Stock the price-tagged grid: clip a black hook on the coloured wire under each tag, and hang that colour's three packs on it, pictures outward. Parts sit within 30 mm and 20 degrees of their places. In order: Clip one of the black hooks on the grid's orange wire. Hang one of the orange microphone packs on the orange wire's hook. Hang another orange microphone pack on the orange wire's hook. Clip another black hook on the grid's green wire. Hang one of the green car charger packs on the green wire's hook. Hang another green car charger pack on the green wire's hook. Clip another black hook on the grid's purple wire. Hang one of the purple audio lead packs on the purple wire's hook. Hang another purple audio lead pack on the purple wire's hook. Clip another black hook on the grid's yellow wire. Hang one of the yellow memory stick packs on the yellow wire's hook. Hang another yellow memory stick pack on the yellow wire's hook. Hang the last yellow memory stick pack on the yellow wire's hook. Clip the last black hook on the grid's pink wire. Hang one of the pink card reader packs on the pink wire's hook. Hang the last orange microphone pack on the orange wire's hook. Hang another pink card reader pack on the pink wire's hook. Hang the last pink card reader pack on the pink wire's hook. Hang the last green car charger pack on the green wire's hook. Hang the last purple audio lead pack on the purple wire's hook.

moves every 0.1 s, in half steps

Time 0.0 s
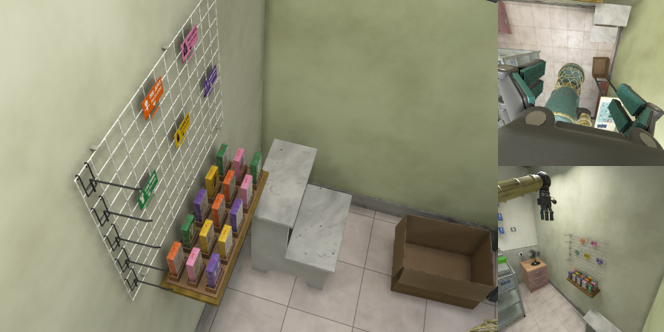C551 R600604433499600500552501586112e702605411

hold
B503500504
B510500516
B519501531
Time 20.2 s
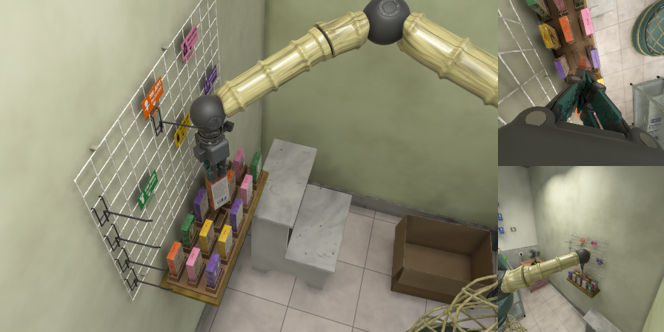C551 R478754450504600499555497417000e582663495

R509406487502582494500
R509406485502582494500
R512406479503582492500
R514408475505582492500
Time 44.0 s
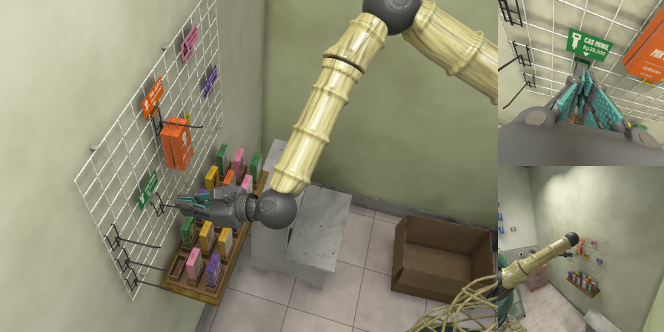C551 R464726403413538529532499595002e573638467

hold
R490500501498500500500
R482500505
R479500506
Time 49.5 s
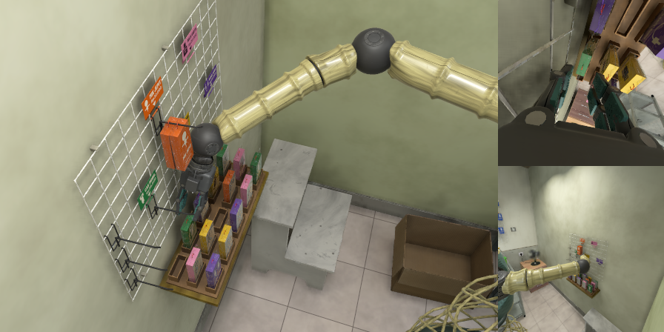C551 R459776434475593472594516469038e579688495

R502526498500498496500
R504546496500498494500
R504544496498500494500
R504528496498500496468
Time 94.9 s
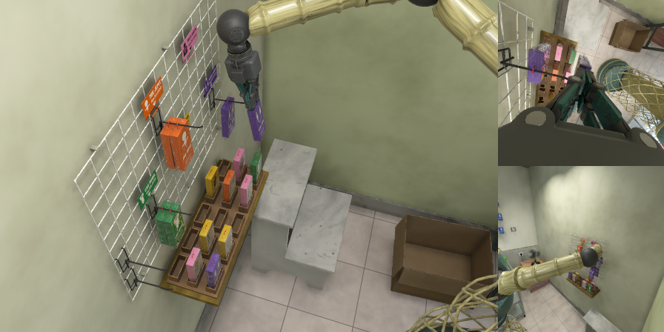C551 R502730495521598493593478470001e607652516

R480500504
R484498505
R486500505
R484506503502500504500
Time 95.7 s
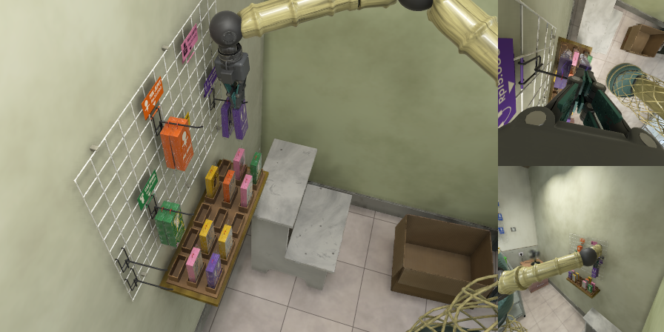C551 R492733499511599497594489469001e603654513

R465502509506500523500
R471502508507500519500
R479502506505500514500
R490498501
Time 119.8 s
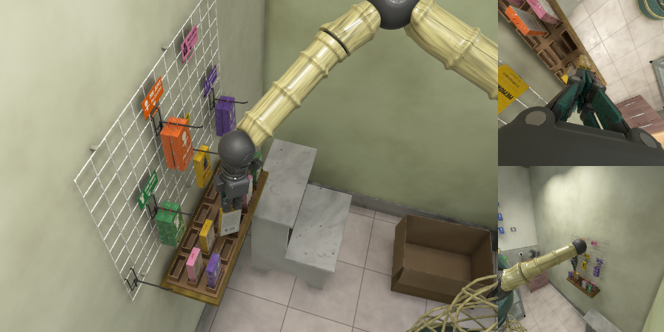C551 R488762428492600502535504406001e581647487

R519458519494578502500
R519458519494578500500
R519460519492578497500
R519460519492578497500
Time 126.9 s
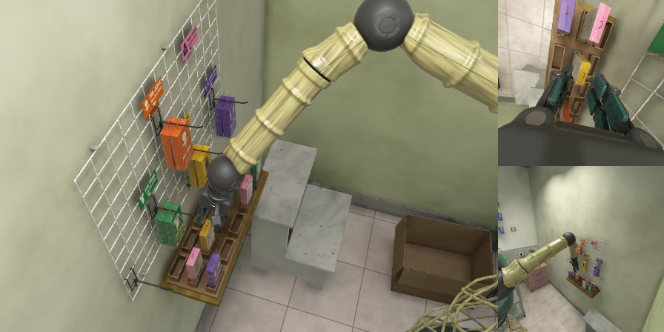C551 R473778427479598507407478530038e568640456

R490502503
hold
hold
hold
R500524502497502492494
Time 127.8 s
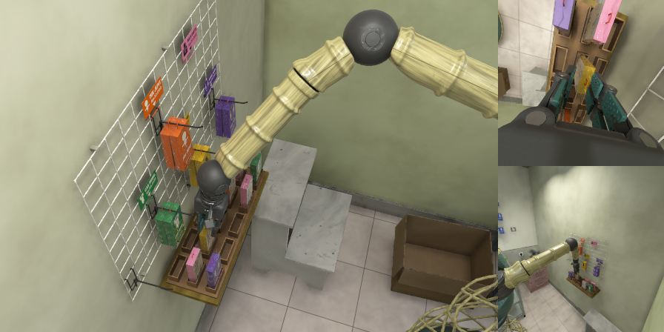C551 R472787428489599504406489532020e565652459

hold
hold
R500500500
R500484500
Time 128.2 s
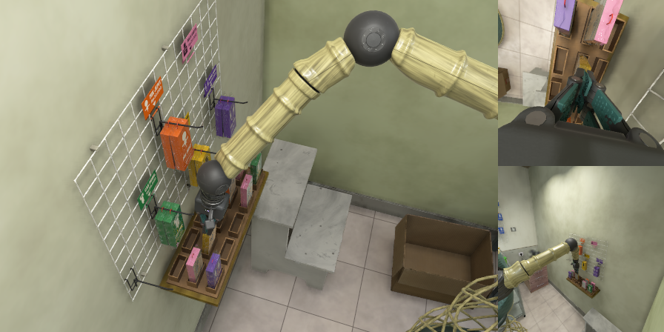C551 R472787427489599503406489532001e565653460

R502464498
R504452496
R508450497502494498500
R518458495502472496500
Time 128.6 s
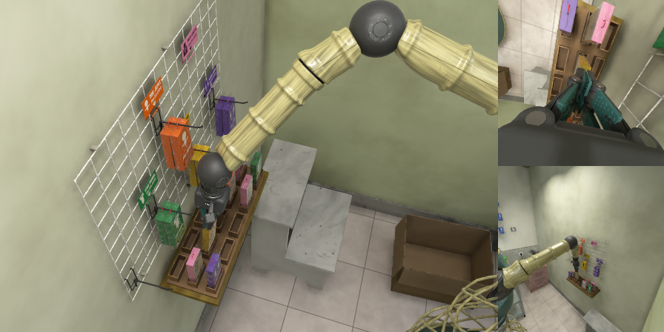C551 R473779427489599503406488531001e567647461

R531468494502448494500
R538470497505432492500
R542466495505426490500
R542464497503422490500
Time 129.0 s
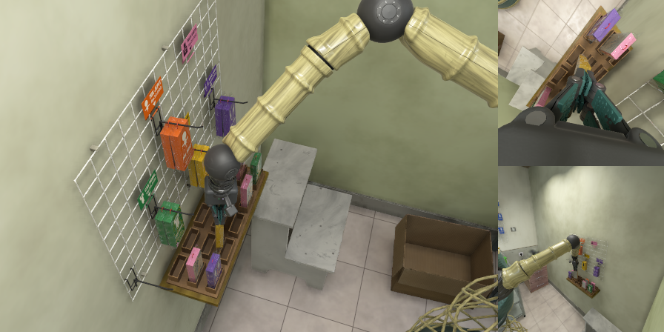C551 R481770426493600502402494482001e572643469

R540462503503420492500
R537460509501420492500
R537458511499422492500
R533458513499422492500
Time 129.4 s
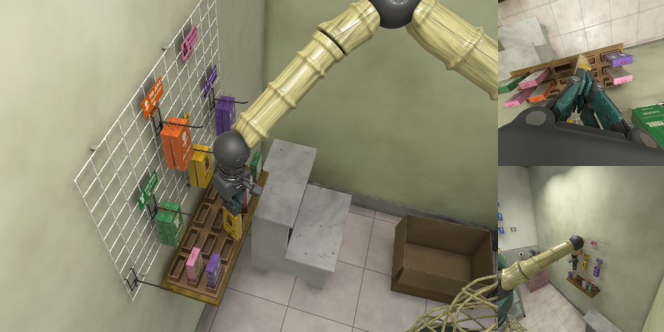C551 R490762427499600500430499429001e579643481

R529458516499420492500e527498538
R527456520499420492500
R524454522496420494500
R520454524494420494500
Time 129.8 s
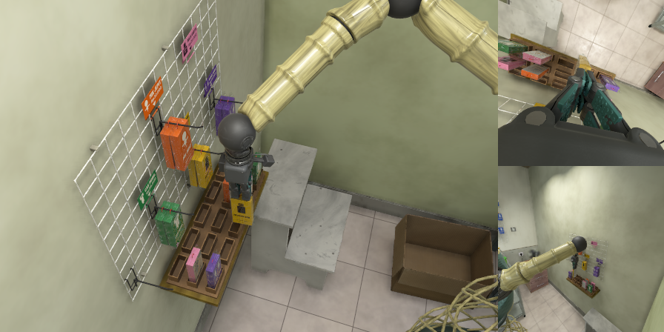C551 R496752432504600499484500401001e585642490

R516456525492422493500
R512454527492422495500
R508454527492420495500
R502454528492420495500
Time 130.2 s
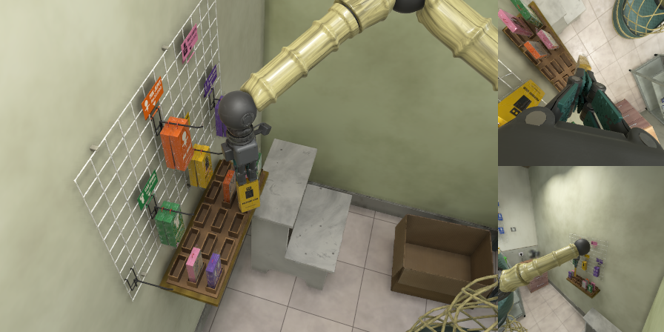C551 R499742438509600497543493410001e591645497

R494456528490422495500
R482458527488422495500
R474462526488424497500
R466472521488440497500
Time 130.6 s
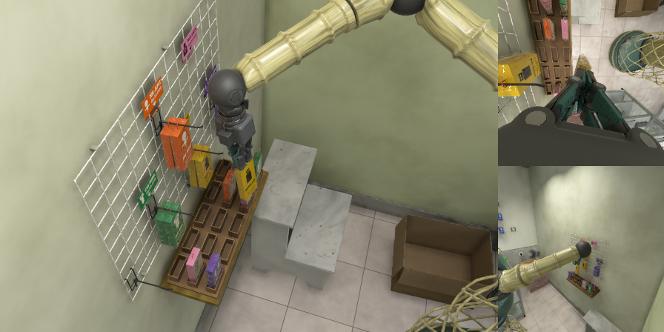C551 R496733444514599495582485444001e591648500

R465482515492460495500
R469488508496478496500
R480494504498492496500
R492498501
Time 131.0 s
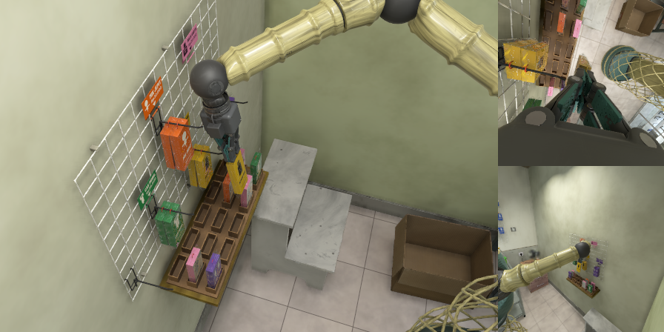C551 R489730447520598493593479469001e587651496

hold
hold
R500498498
hold
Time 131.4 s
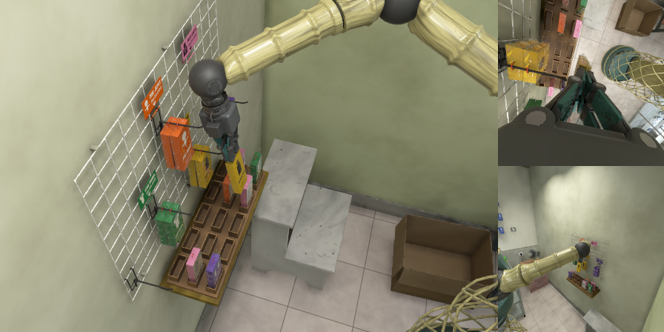C551 R488730447520598493593479469001e586651495

hold
hold
R500498498
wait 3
R492500501
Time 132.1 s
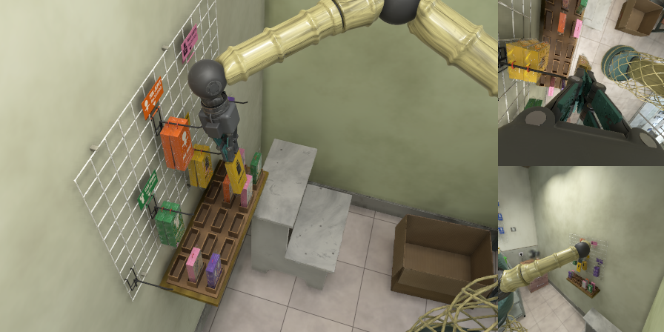C551 R488730447520598493593479469001e586651495

R484500505500498498500
R479502506
R480502504
R482500505
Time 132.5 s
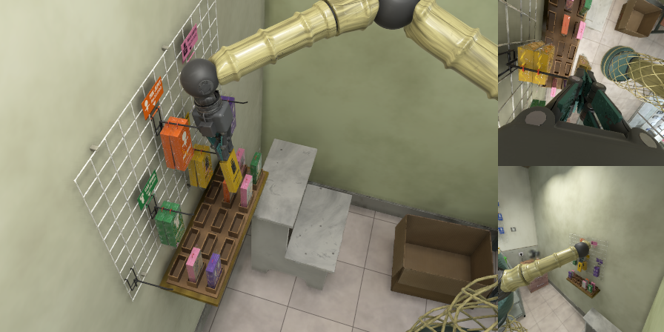C551 R484730449521598493593478470001e583652492

R484500505502500502500
R486504505502500504500
R484508505503500508500
R475508506507500517500
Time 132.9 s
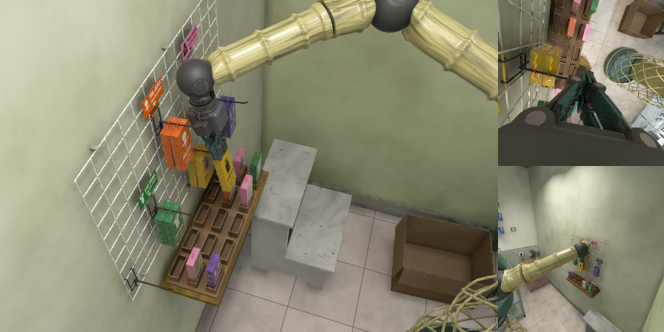C551 R480731450518598495593482469001e582653491

R471506508508500525500
R477502506506500523500
R486500505505500516500
R492500501503500510500
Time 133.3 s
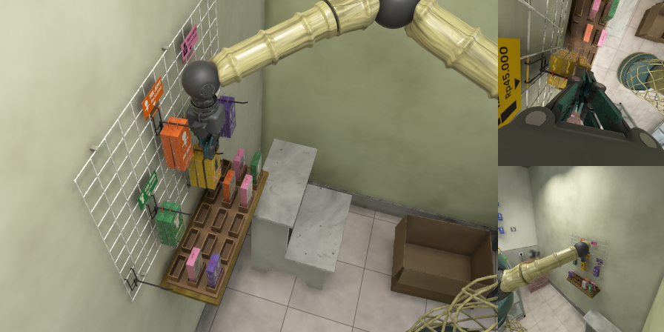C551 R475732452502600500595498469001e584652493

hold
R500500498
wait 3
R500500500
R502500500
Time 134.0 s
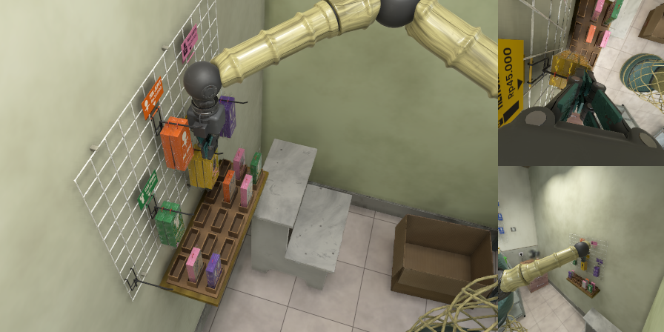C551 R475733452501600500595499469001e584651493

R502500500
hold
hold
hold
R500500498500500500510
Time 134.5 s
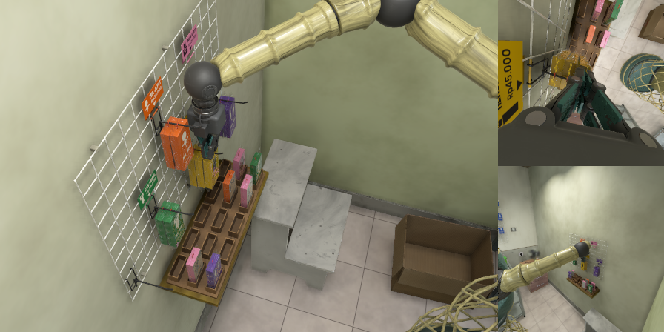C551 R475733452501600500595499469001e584651493

R500498498500500500508
hold
hold
R500496498
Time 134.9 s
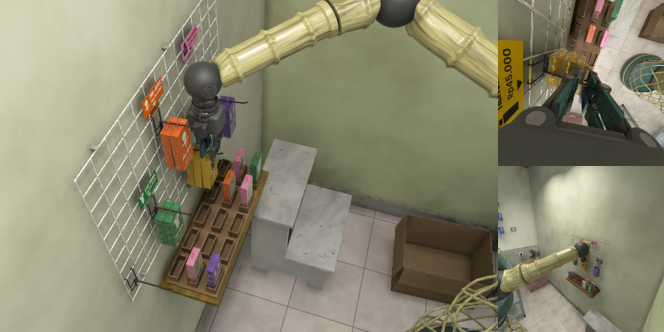C551 R475733452501600500595499469014e584652493

R502488498
R502478498
R502472498
R515476493
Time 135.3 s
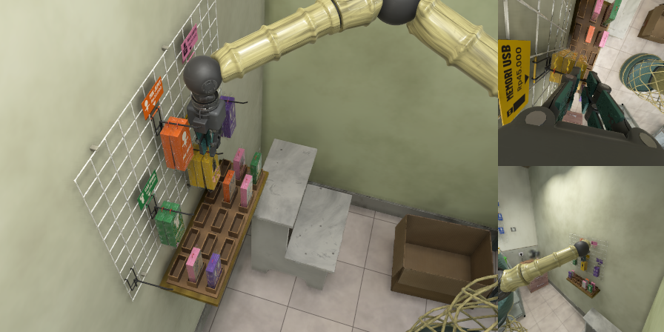C551 R475729452501600500595499469014e585650493

R535484487502498502500
R556494472505486510500
R572502455508472521500
R569508433514460527500
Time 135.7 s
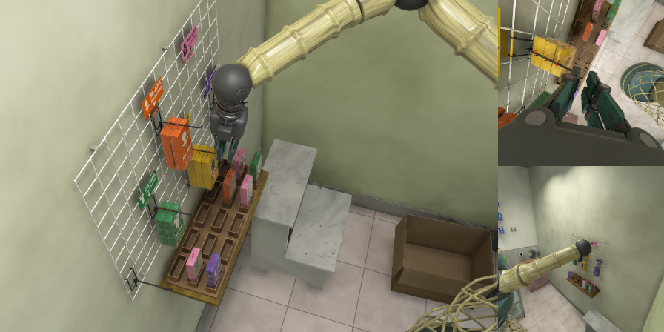C551 R488728444489599505598512484014e593645500

R553516412520454532500
R530524398524452532500
R507528390526454530500
R490530391530456530524
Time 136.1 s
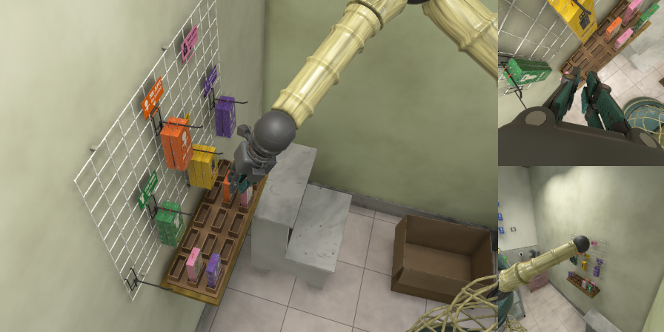C551 R493732425465593513593532518014e593639497

R480532392532456529500e442486421
R470530391536458529500e433494406
R462532395538460529500e430496392
R456532398542462527500e431500380
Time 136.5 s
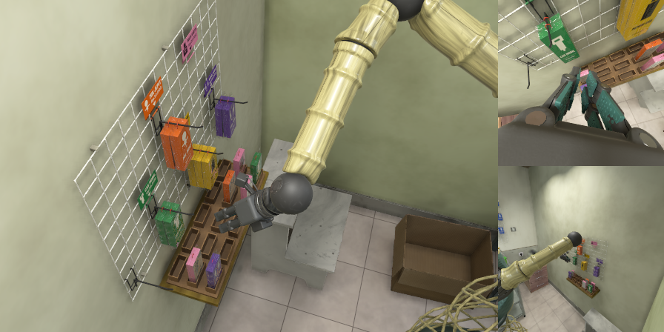C551 R486740399438575522569540560014e579636476

R451532402544466525500e434508373
R447530402548468526500e437514361
R445532403550470526500
R443530409550474526500
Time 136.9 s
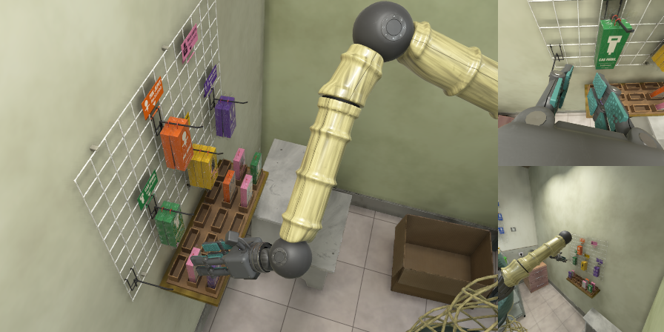C551 R474747377419552528545523586038e565639445

R444528419548478524500
R447526436541484519500
R453522458531490514500
R460516479521494512500
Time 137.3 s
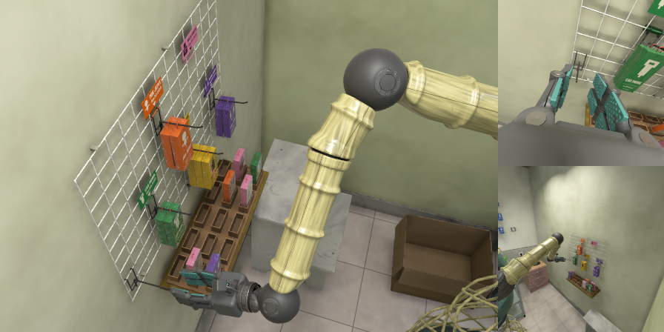C551 R463753365410533530532502595038e559646419

R468510498e492526479
R480504504504500502500e494518500
R492500505e498506502
hold
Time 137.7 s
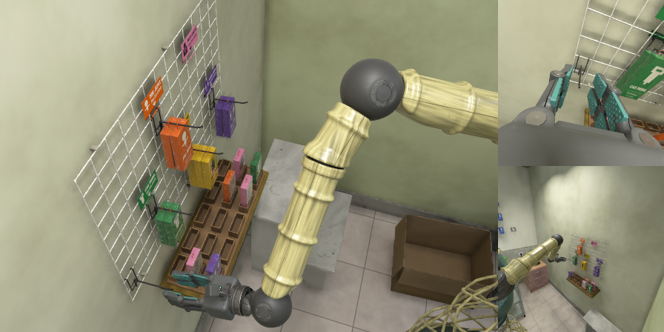C551 R460754365410530530532500595038e557650416

hold
hold
hold
hold
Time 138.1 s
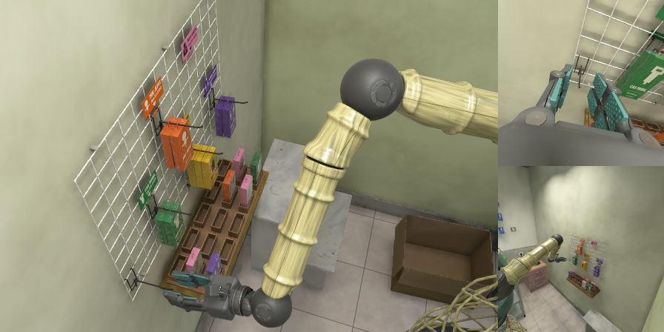C551 R460754365410530530532500595038e557650416

R500500502
hold
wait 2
R486502505500500500478
R473506508
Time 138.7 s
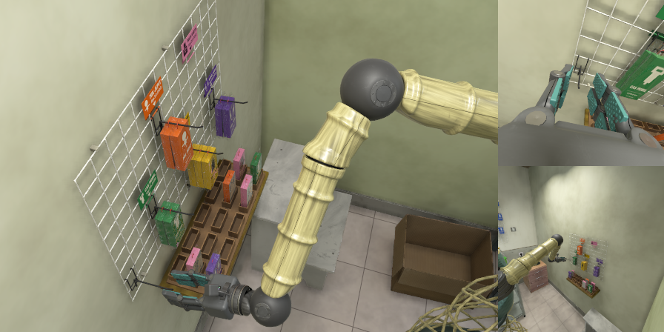C551 R458754366410530530532500595037e557650416

R461510513
R457512515
R465510511
R477506506498500498484
